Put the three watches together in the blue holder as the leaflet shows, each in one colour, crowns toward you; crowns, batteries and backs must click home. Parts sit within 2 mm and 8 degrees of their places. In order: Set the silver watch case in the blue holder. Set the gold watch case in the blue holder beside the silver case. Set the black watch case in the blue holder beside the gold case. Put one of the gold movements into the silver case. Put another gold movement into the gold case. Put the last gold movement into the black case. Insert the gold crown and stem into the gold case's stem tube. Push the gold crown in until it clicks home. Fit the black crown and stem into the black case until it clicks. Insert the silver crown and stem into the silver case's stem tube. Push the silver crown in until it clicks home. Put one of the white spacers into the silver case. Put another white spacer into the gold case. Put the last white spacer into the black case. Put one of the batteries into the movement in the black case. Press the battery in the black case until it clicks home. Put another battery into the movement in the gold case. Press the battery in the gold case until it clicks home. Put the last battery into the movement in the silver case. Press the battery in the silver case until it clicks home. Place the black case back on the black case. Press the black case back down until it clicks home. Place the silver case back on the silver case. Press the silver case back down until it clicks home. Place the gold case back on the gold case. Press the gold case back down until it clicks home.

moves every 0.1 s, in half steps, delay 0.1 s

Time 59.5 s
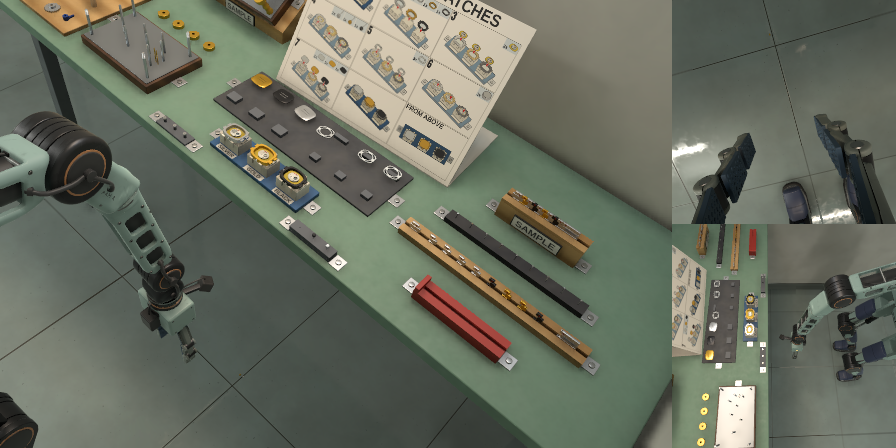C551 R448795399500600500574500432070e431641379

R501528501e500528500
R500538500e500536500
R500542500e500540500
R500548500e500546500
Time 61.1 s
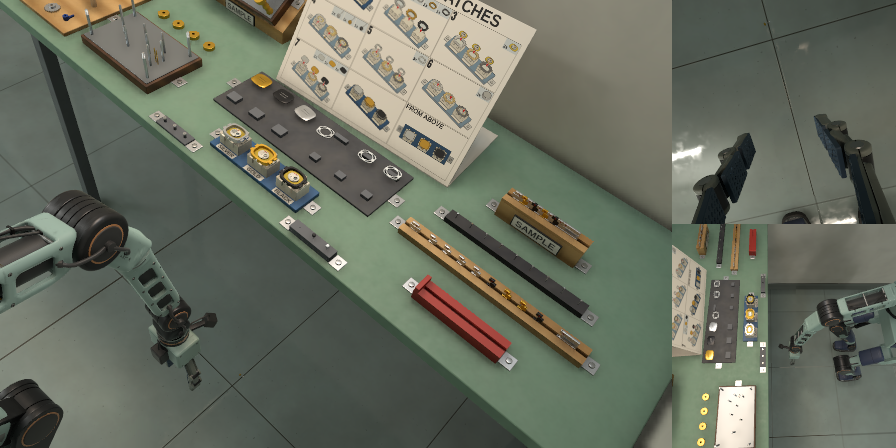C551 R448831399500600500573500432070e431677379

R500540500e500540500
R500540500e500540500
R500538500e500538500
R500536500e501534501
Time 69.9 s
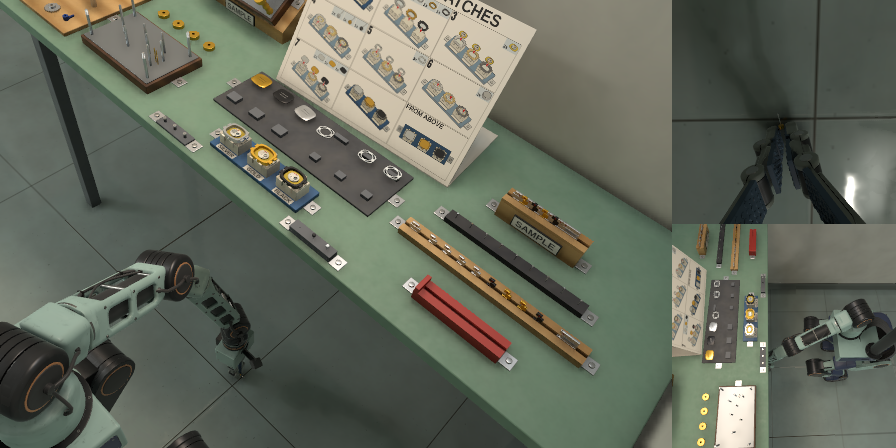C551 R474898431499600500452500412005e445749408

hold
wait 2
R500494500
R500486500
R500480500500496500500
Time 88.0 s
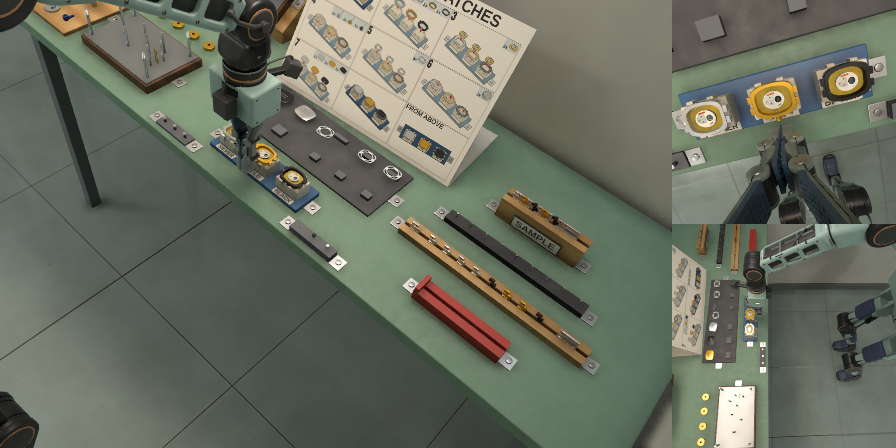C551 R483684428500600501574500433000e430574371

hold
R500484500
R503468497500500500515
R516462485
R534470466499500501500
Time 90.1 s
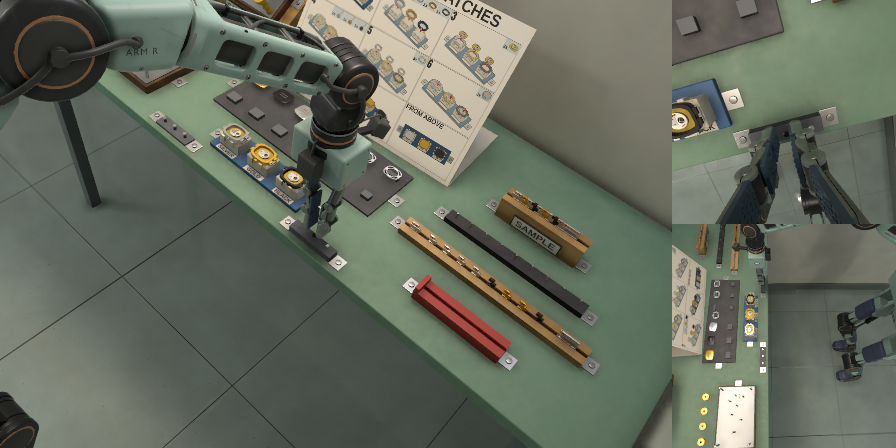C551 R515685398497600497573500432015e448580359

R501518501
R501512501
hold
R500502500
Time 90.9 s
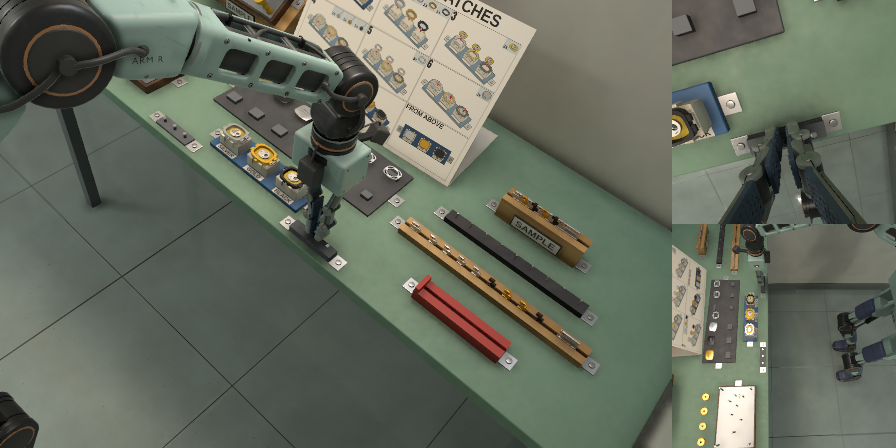C551 R515687398497600497573500432006e449582359

hold
hold
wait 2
R500492500
R500482500
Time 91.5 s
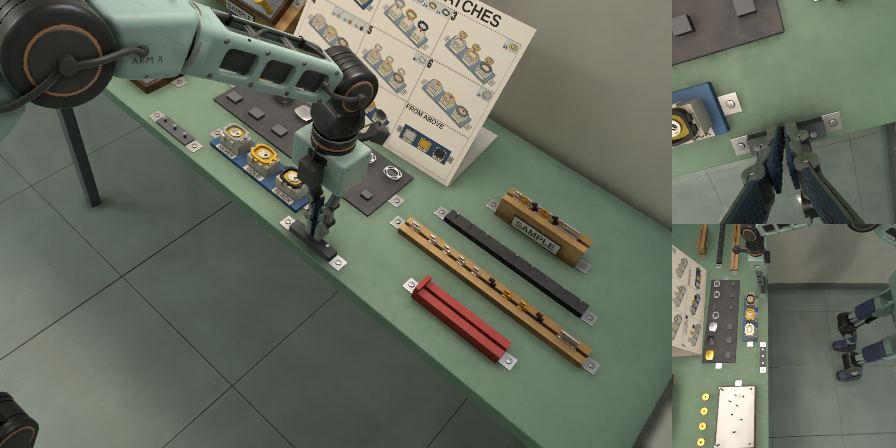C551 R515687398497600497573500432005e449582359

R500472500
R500468500501500499500
R500474500507502487500
R499482501513502476500
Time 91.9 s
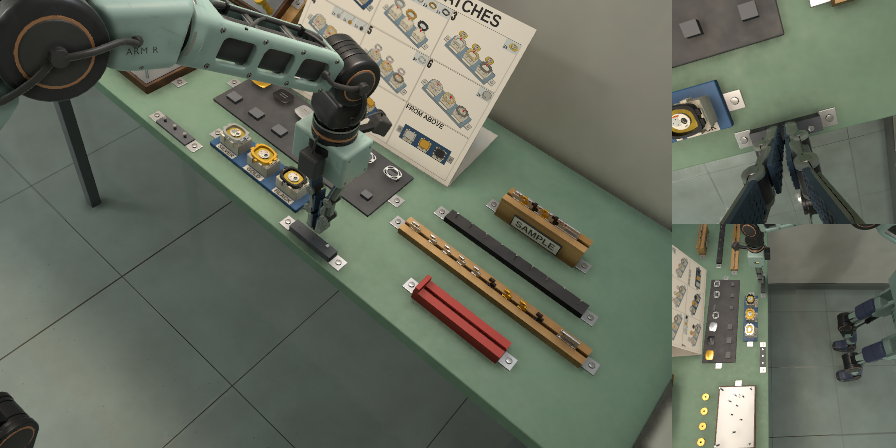C551 R515682399498600498573500432005e446576358

R490482504520500463500
R484484507526500458500
R476486510529498455500
R470492513529494455500
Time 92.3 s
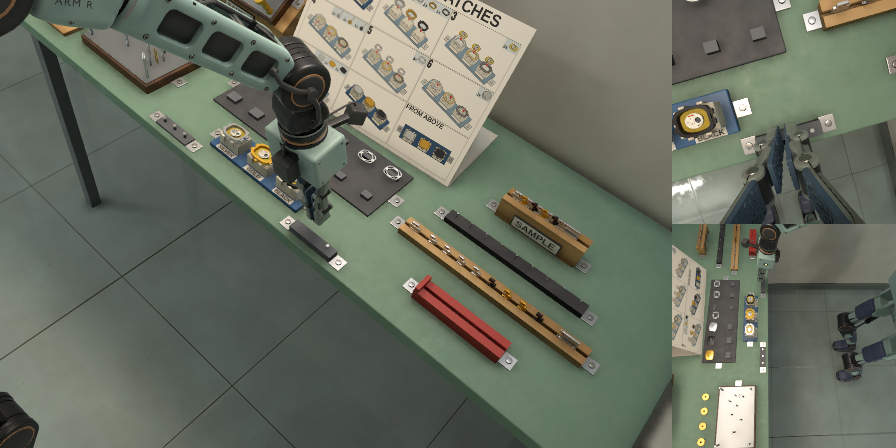C551 R513679400522597512572492431005e436561354

R465498515531492458500
R463504517533492459500
R463506517534490461500
R459508521537488463500
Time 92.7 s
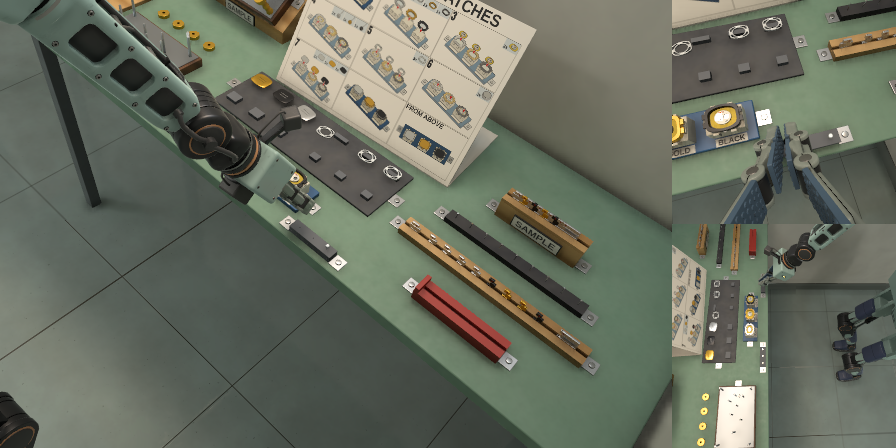C551 R506678403550580534571485432005e430552348

R459510524540488466500
R463514525544490468500
R470514524545490472500
R474516520547492473500
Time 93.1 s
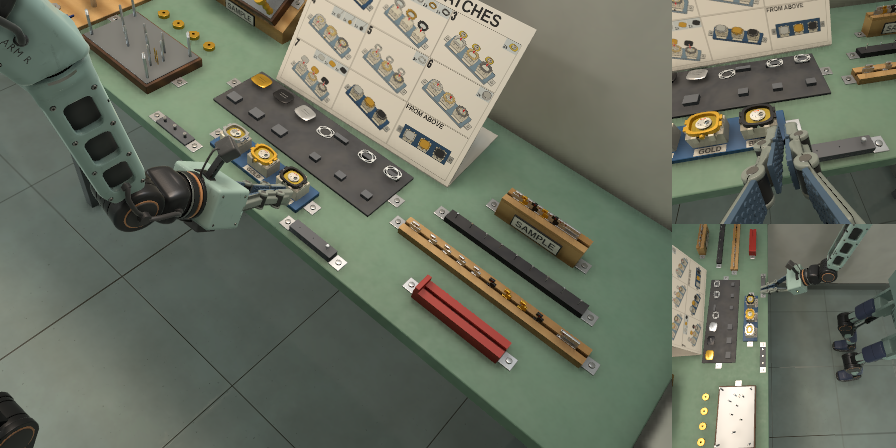C551 R497681407563552558573486433005e440560348

R483514517550494473500e576632520
R490514513548494475500
R494512508540496478500
R500508506530498482500
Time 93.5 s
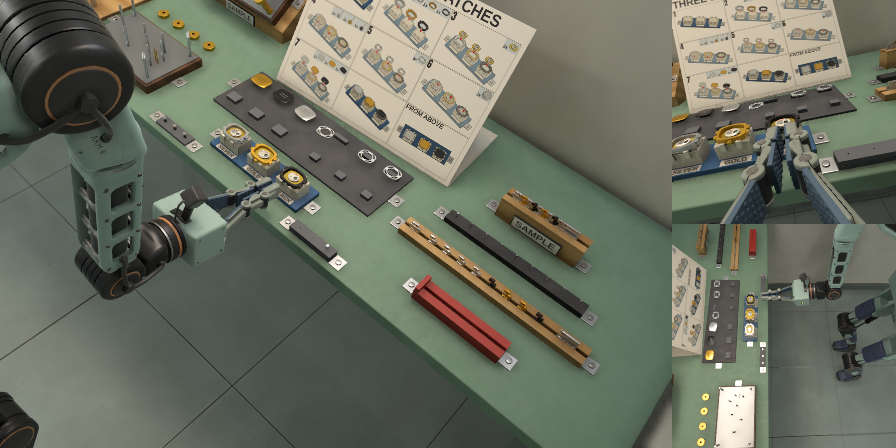C551 R493684411567516573574496433005e455585352

R501506504521498487500
R501504501513498493500
R501502499507500496500
hold
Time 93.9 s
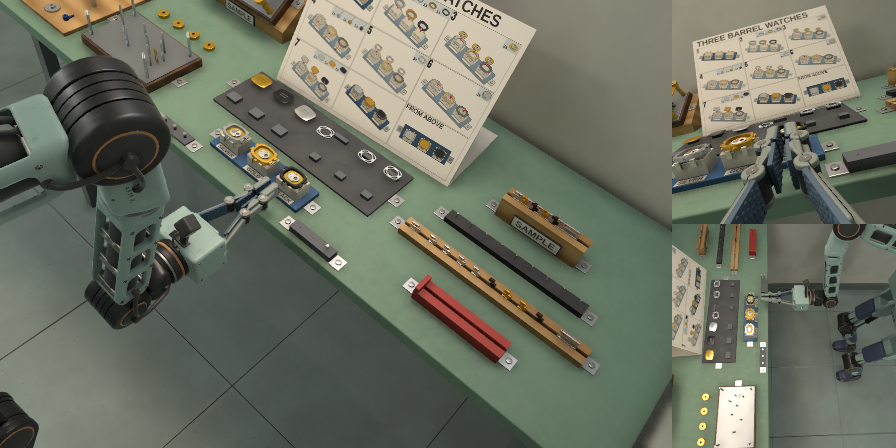C551 R493685412566497575575500434005e459600354

R501502501501500499500
hold
R499500501
hold
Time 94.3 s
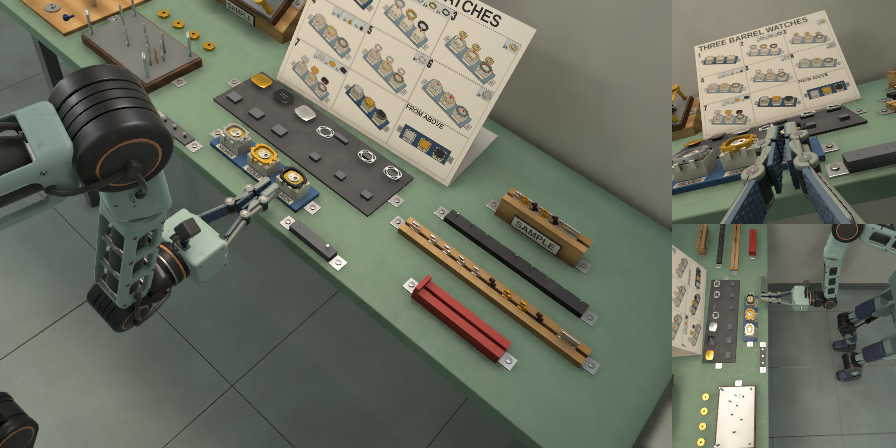C551 R493685412566495575575500433005e459602354

hold
hold
R503502500
R503508500
R504510501
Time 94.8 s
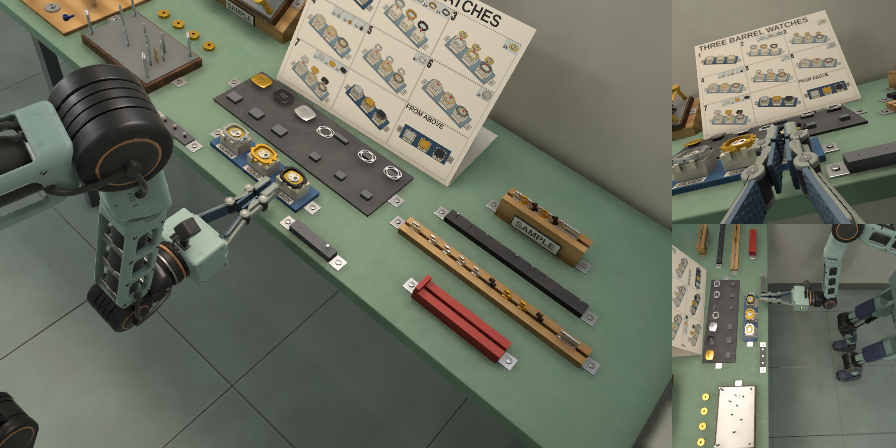C551 R493686412566495575575500433005e459603354

R504510504
R506506506501500501500
R506502506
R507500507500500500500
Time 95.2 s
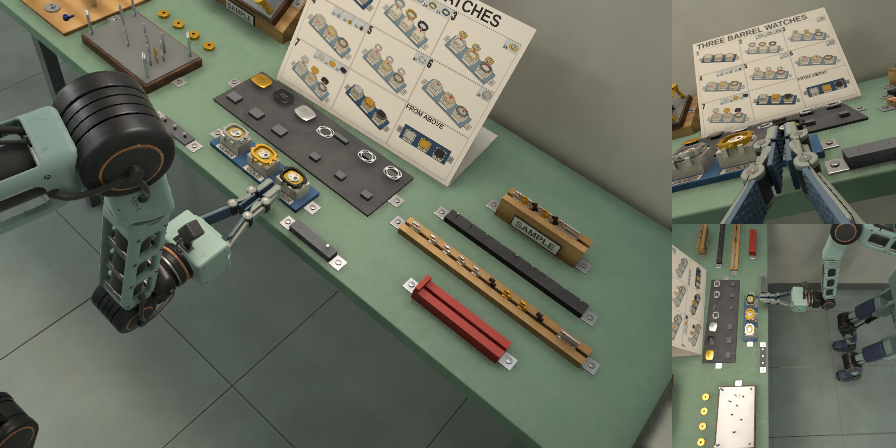C551 R494687413566495575575501433005e459604354

R507500507
R506500506
R504500504
R506498506
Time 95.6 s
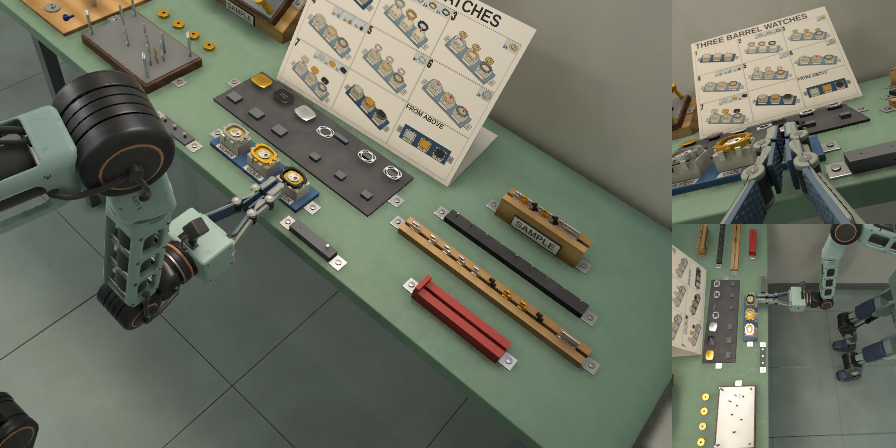C551 R496687414566495575575500433005e459604354

R507498507
R507500507
R506500506
R504500504
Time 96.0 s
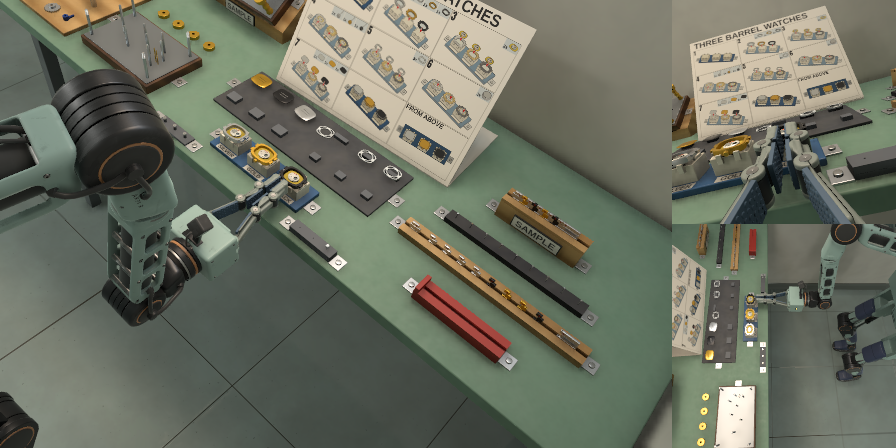C551 R497687415566495575575500433005e459604355

R503500503
R503500503
hold
hold
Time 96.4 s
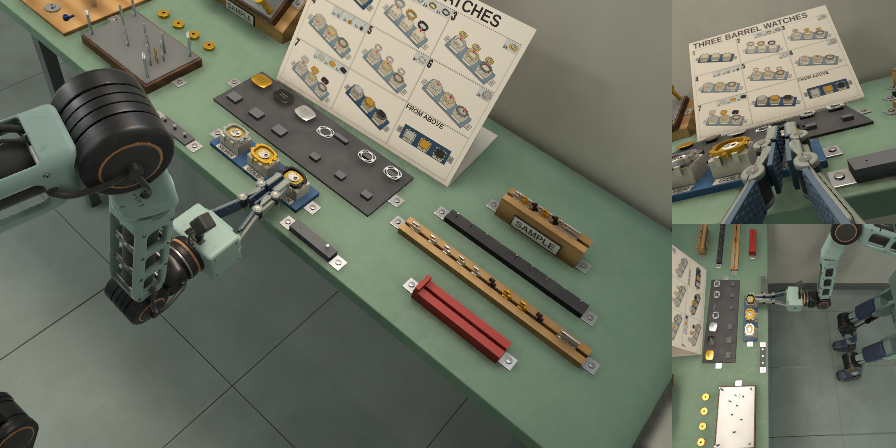C551 R498687416566495575575501433005e459604355

hold
hold
R501500501500500500510
R501500501500500500507
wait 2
R500500500499500501500
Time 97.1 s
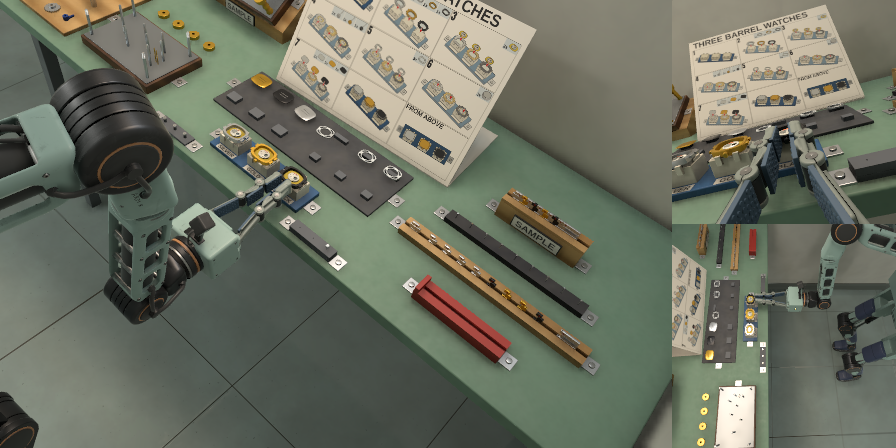C551 R497687416566495575575501433013e459604355

R497502497496502504500
R496506493494502506500
hold
hold
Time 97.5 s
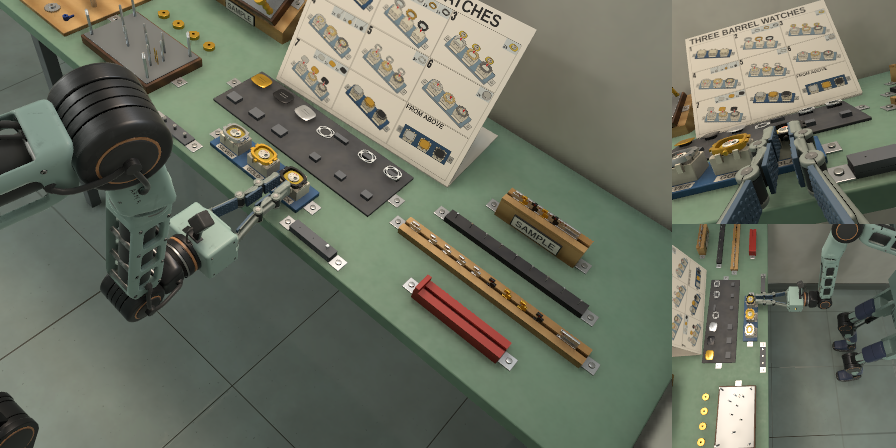C551 R497687415567499574574501433013e459601354

R500500500500500500487
hold
hold
hold
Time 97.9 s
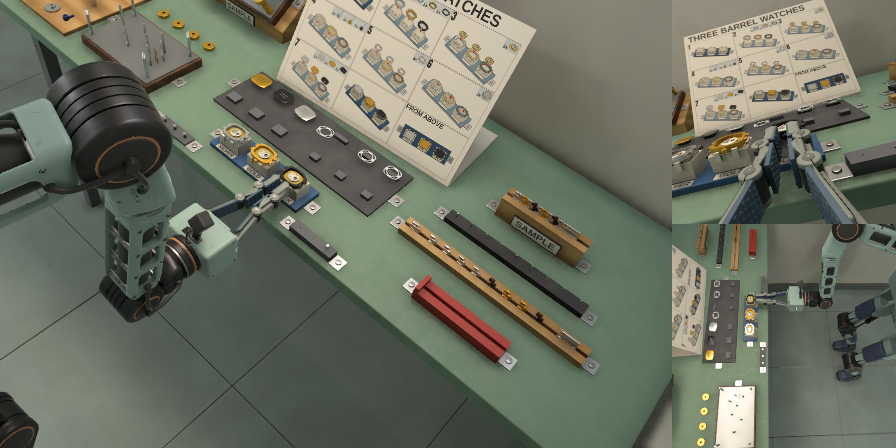C551 R497687415567499574574501433004e459601354

hold
R501500501
R503500503
R504500504
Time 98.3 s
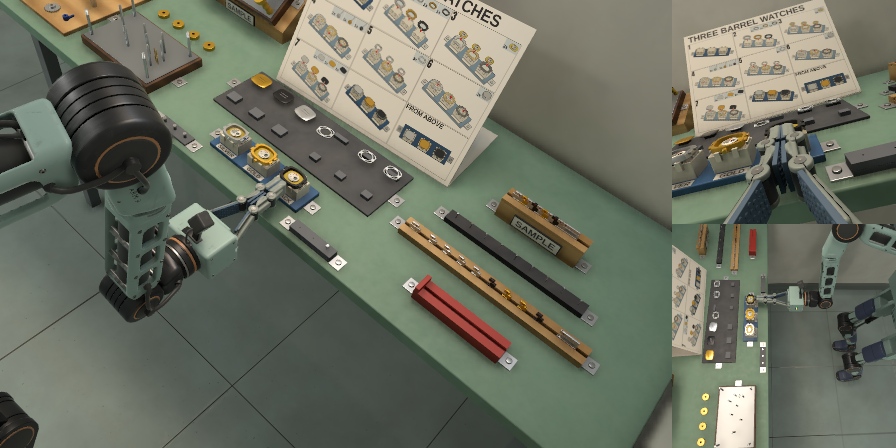C551 R497687415567499574574501433000e459601354

R506500506
hold
hold
hold
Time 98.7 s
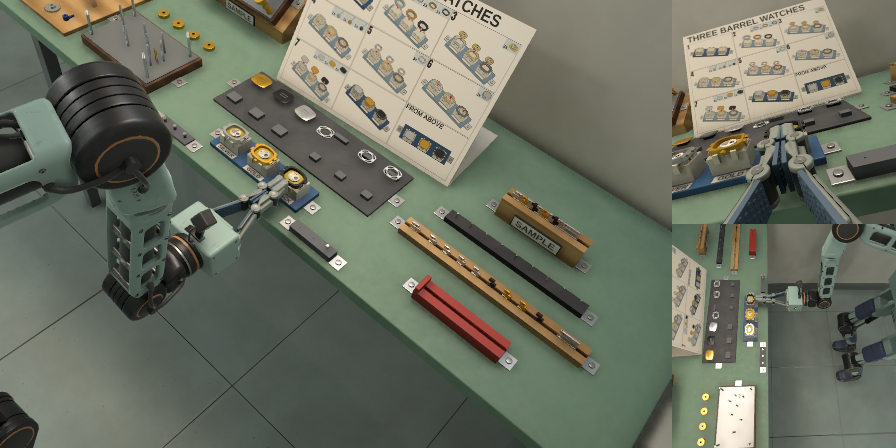C551 R498687416567499574574501433000e459601354

R494500494
R489500489497500503509
R492496489487498507500
R499490493476496513500
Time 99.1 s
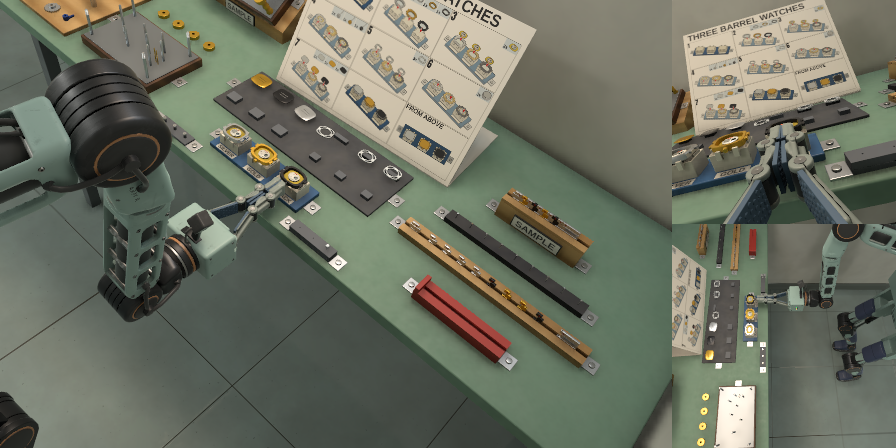C551 R496688415567502574574501433000e459601354

R503482492463496520500
R507480487456496524500
R516480479453498524500
R524482473450500524500
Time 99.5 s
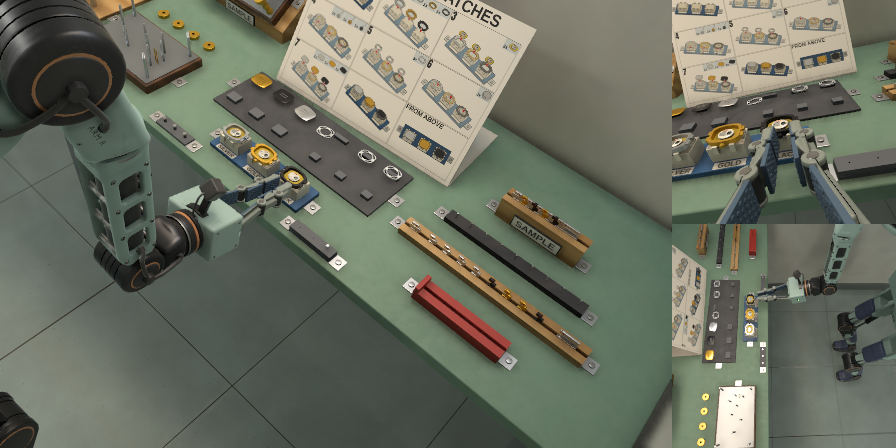C551 R498684412562531572577493436015e453579351

R530484470452502525500
R537484466453504527500
R543488463455508531500
R544494462457510534500
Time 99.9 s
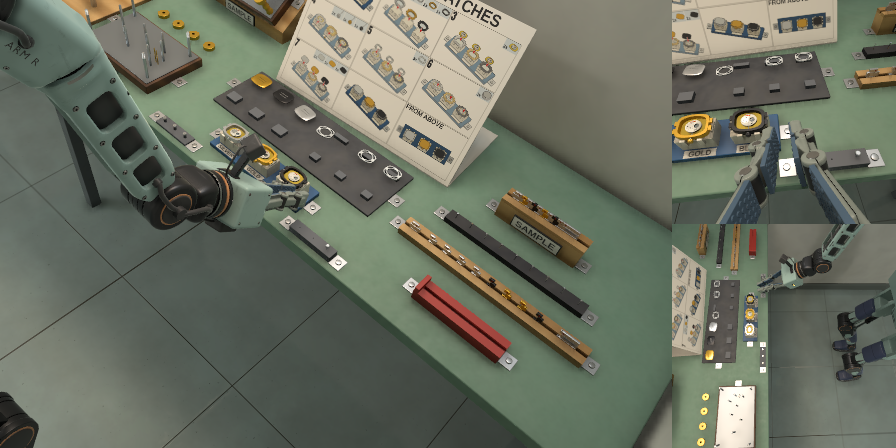C551 R506679405553568550577485438015e437554343

R543500463460510537500
R543504463462512538500
R538510468463512539500
R534516472466512542500
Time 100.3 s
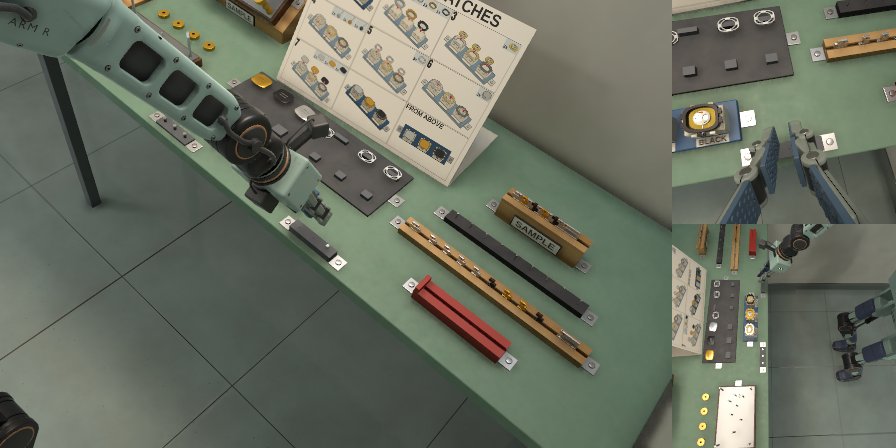C551 R514679398537589527576488436015e439554341

R527522476469510545500
R521526482471508542500
R511522489477506534500
R504518493483504525500
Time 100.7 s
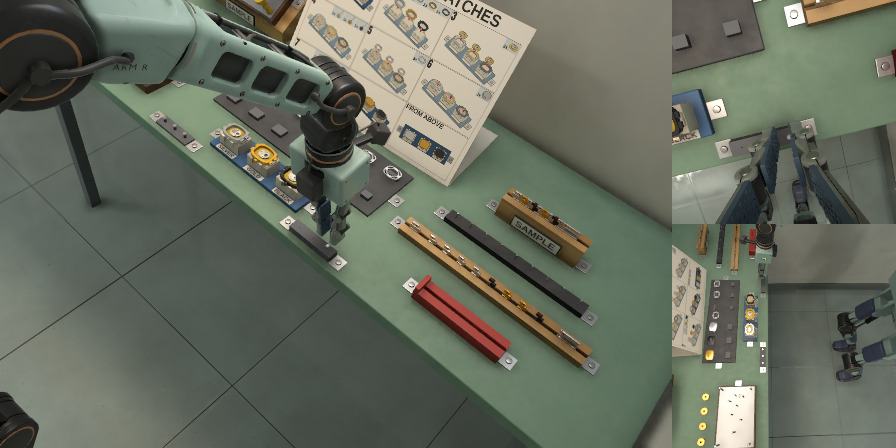C551 R520683393508600504574497433015e450569345

R500512497491502517500
R500510500496500510500
hold
hold
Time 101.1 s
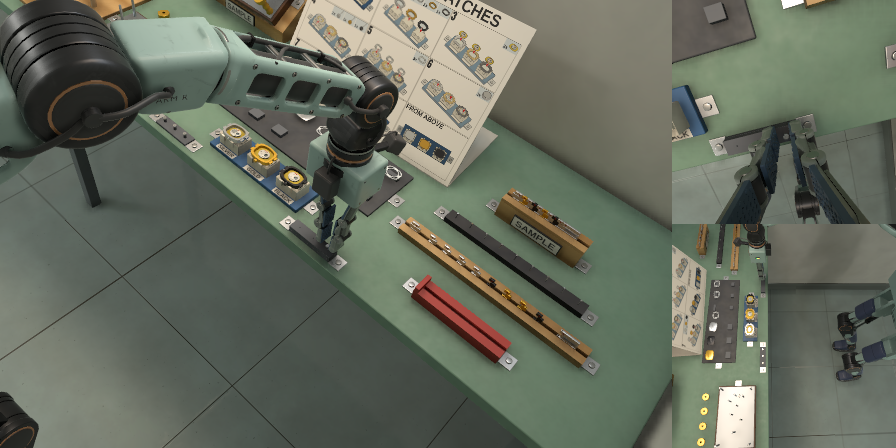C551 R520686393496600497574501432015e456582348

hold
hold
R503506503
R504514507
R503516506
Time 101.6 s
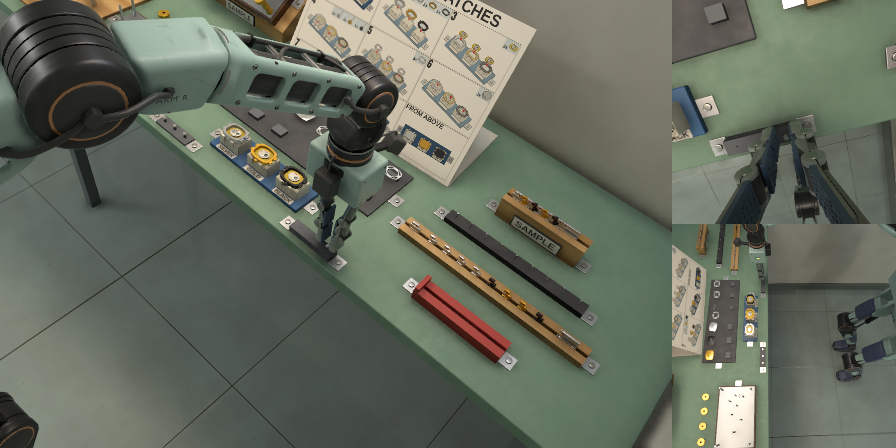C551 R520687393496600497574501432015e456584349

R501512501
hold
hold
hold
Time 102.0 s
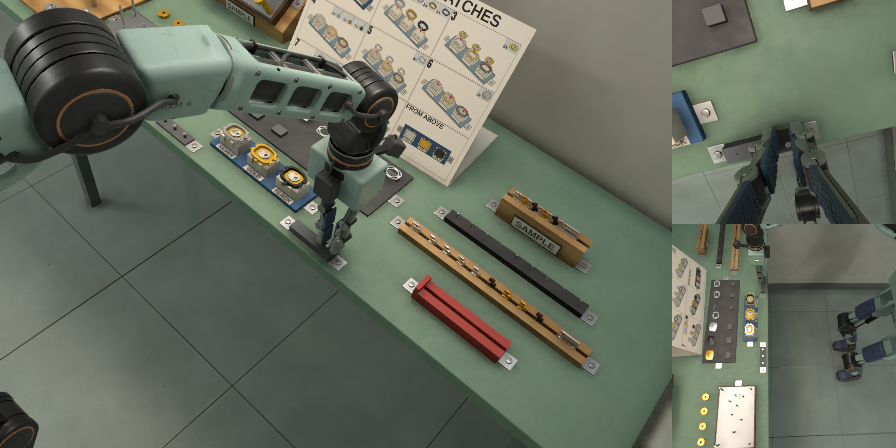C551 R521688394497600498574501432015e457585349

R500502500500500500485
hold
hold
hold
hold
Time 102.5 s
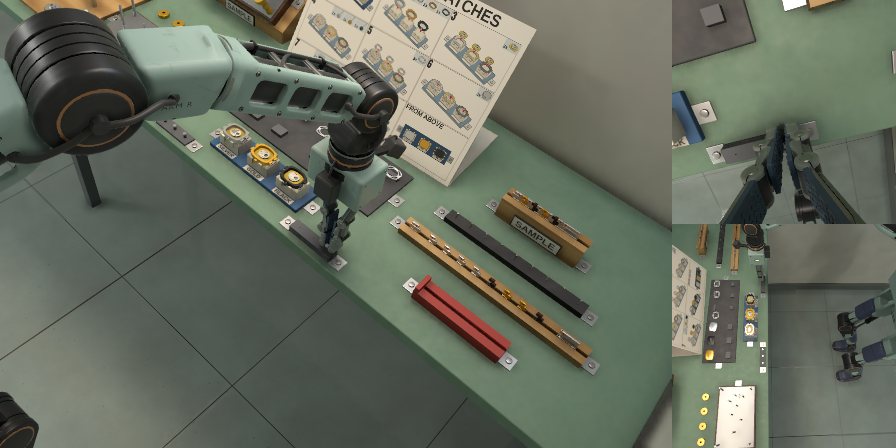C551 R521689393497600498574501432005e457585349

hold
hold
hold
R499492501
R499482501
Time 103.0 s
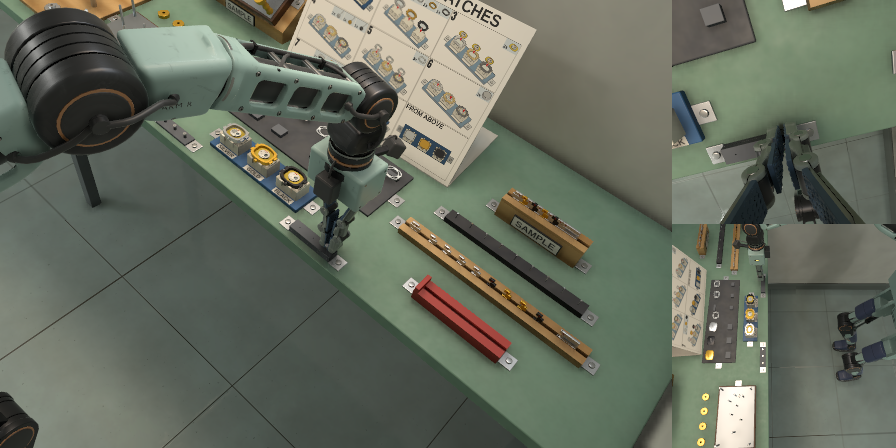C551 R521689393497600497574501432005e457584349

R499472501
R499468501503502500500
R499472501511506492500
R493478507521510482500
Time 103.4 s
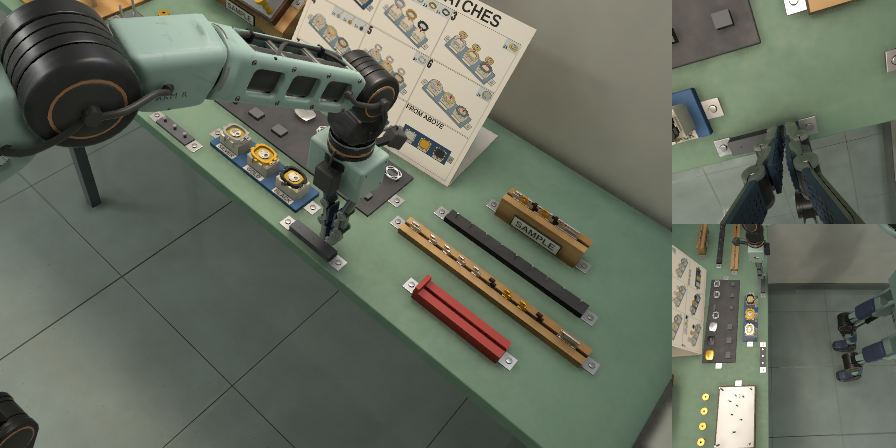C551 R520684394497600498573501432005e456582348

R474482520528512472500
R457482531533514468500
R439486543536512465500
R426490553536510465500
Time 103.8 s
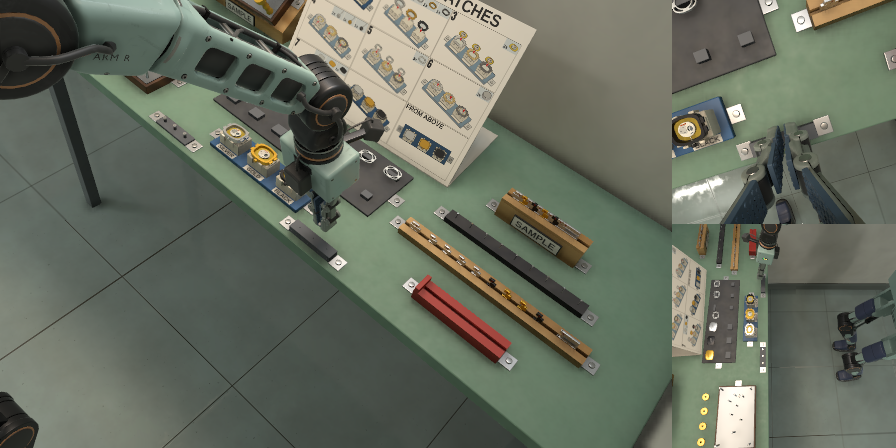C551 R514679399520596521567502425005e443558341

R419496557533508468500
R418500559530504470500
R420502559527502470500
R425504558527500470500
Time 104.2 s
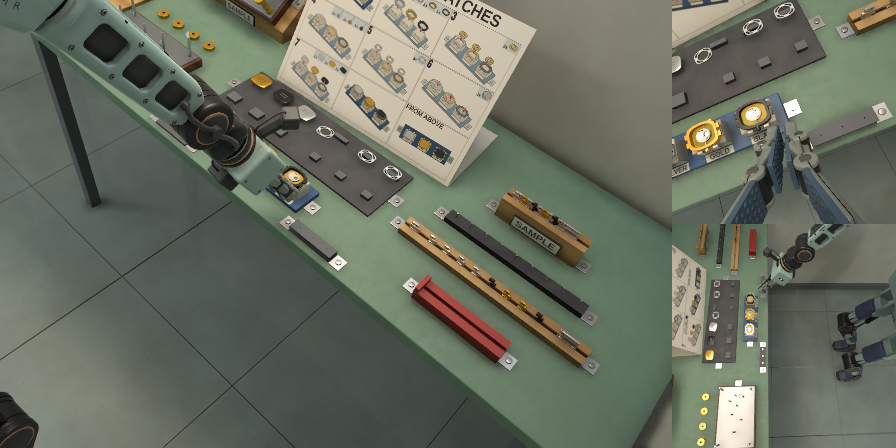C551 R498679410540583539564505423005e431551346

R425504560526498469500
R425508560527496468500e464536572
R425510560530496462500e473560583
R432512559531496458500
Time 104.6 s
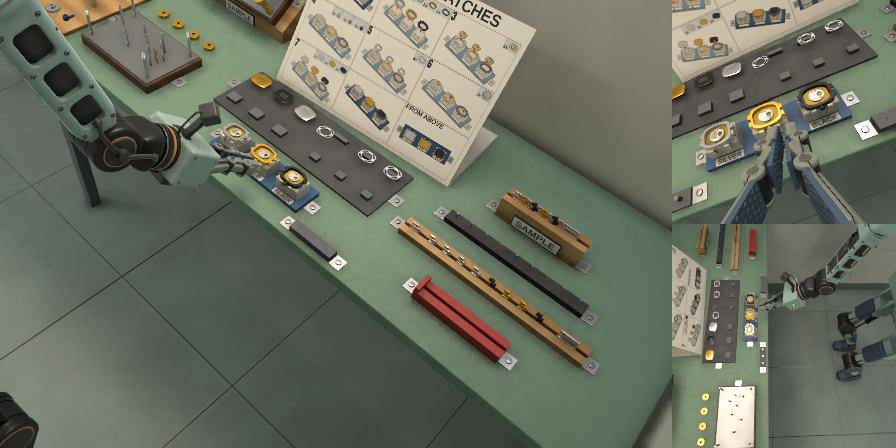C551 R479680425558559556566506425005e419558366

R440512553533496456500
R457512542534496455500
R474510528531498461500
R489510517524500470500
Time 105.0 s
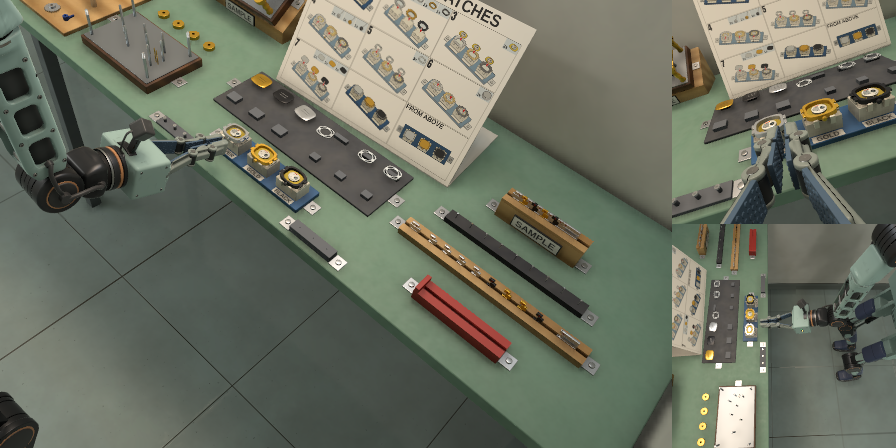C551 R468683435570524568569502428005e414582384

R496506510517500480500
R500504506513500487500
R501502501507500493500
hold
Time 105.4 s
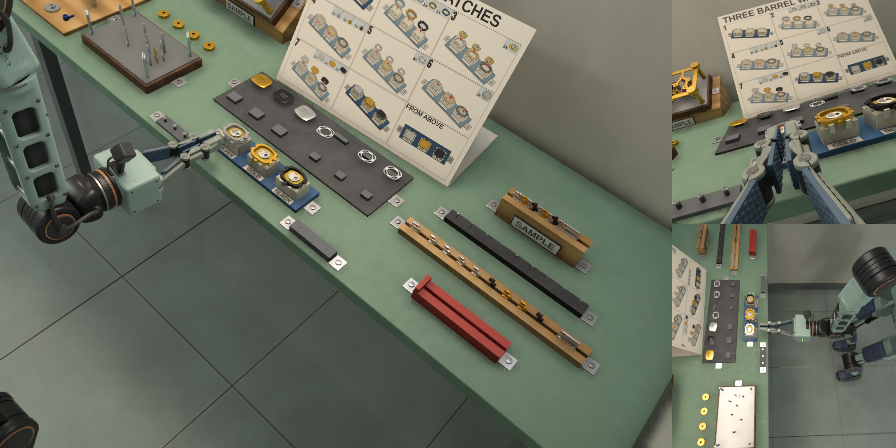C551 R467684437572507569569501428005e414592388

R500500500501500499500
hold
hold
R501502501
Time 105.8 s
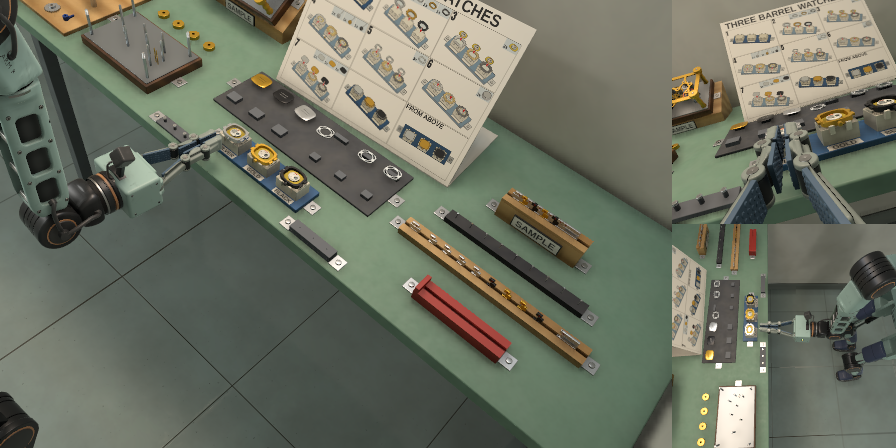C551 R467685437572504569569501428005e414594389

R500506503499500501500
R497510503
R499508504
R504504507
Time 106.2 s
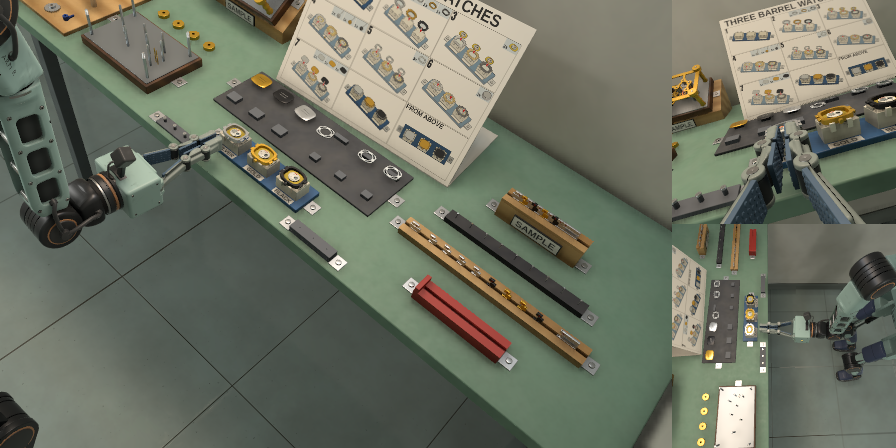C551 R467686437572505569569501428005e414595389

R507502507
R507500507
R507500507
R506500506
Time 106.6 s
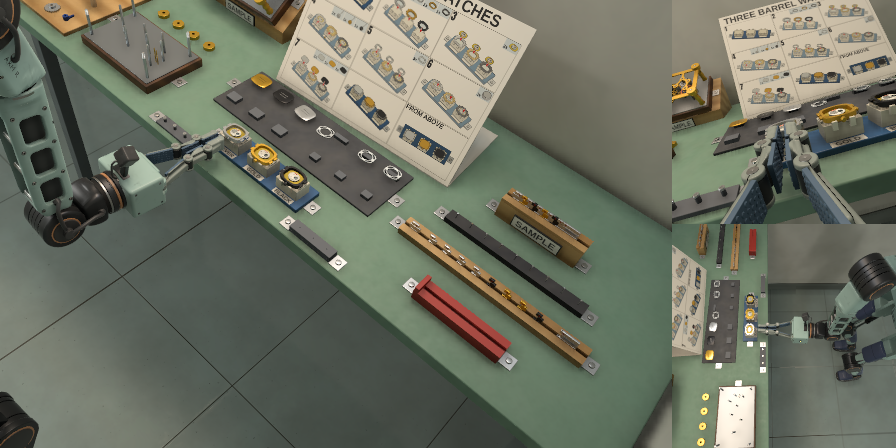C551 R468686438572505569569501428005e414595389

R504500504
R506500506
R508500506
R507500504
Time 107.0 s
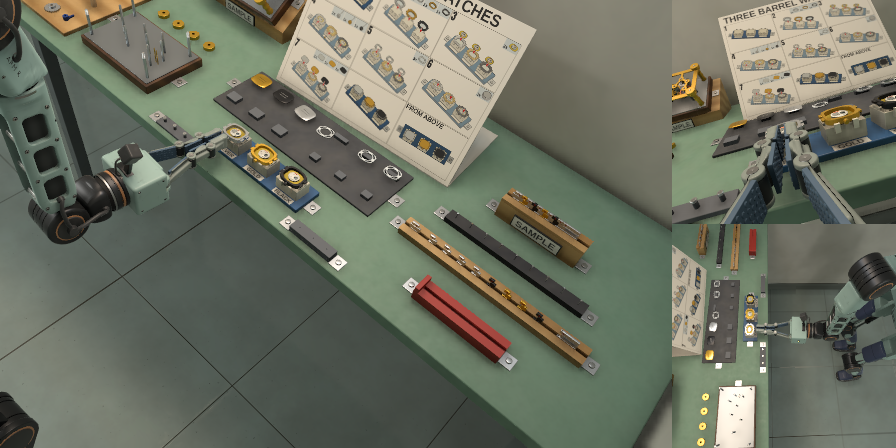C551 R469686440572505569569501428005e414595389

R500500500
hold
hold
hold
